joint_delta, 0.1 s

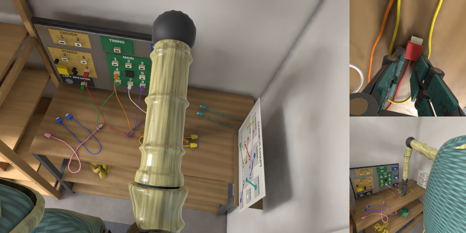R joints 115 15 -4 114 -44 -1 136, 589 -332 783, 1 4 -100, -96 29 0, 21. Torso joints 761. Camera 33 -214 1954, 49 -17 -85, -21 -98 8

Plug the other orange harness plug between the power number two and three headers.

R502502500500500498499513
